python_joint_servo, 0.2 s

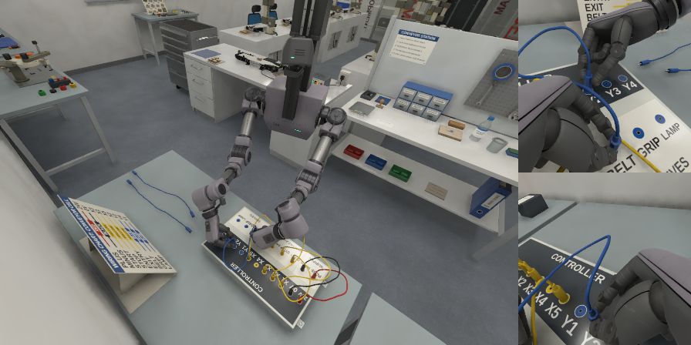R joints 56 -12 49 29 -73 21, 718 2 79, -21 70 -69, 98 11 -19, 1, tips 15 34 124, 21 55 126, 5 45 63, -12 43 56, -28 40 51. L joints 50 -5 65 40 -100 0, 626 68 74, -47 -46 -76, -82 54 19, 0, tips 12 -36 124, 21 -56 126, 5 -45 63, -12 -43 56, -28 -40 51. Torso joints 338. Base. Camera 1143 249 936, -68 -25 -68, -40 91 6
right.servo_j([0.986, -0.206, 0.860, 0.507, -1.271, 0.364])
right.gripper.move(0.001)
right.move_thumb(0.015, 0.034, 0.124)
right.move_index(0.021, 0.055, 0.126)
right.move_middle(0.005, 0.045, 0.063)
right.move_ring(-0.012, 0.043, 0.056)
right.move_little(-0.028, 0.040, 0.051)
left.servo_j([0.881, -0.087, 1.130, 0.705, -1.745, 0.005])
left.gripper.move(0.000)
left.move_thumb(0.012, -0.036, 0.124)
left.move_index(0.021, -0.056, 0.126)
left.move_middle(0.005, -0.045, 0.063)
left.move_ring(-0.012, -0.043, 0.056)
left.move_little(-0.028, -0.040, 0.051)
torso.move(0.338)
base.move(0.000, 0.000, 0.000)

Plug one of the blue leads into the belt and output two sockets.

right.servo_j([0.979, -0.208, 0.866, 0.504, -1.272, 0.365])
right.gripper.move(0.000)
right.move_thumb(0.020, 0.055, 0.117)
right.move_index(0.019, 0.034, 0.116)
left.servo_j([0.874, -0.089, 1.135, 0.703, -1.746, 0.004])
left.move_thumb(0.017, -0.058, 0.117)
left.move_index(0.019, -0.035, 0.117)
